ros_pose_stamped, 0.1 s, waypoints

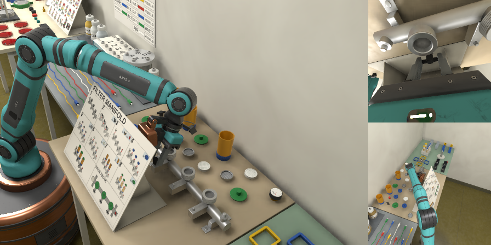R 716 -383 82, -36 -22 -91, 51 -86 0, 39. Base. Camera 716 -1250 901, 8 79 -61, 100 -6 5
pose: {position: {x: 0.7157, y: -0.3826, z: 0.0824}, orientation: {x: 0.942, y: 0.257, z: -0.208, w: 0.058}}
gripper: {position: 0.0387}
base: {forward: 0.0000, left: 0.0000, turn_left: 0.000}

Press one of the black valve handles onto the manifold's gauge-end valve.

pose: {position: {x: 0.7152, y: -0.3831, z: 0.0580}, orientation: {x: 0.943, y: 0.252, z: -0.209, w: 0.056}}
gripper: {position: 0.0288}
base: {forward: -0.0002, left: 0.0002, turn_left: 0.000}
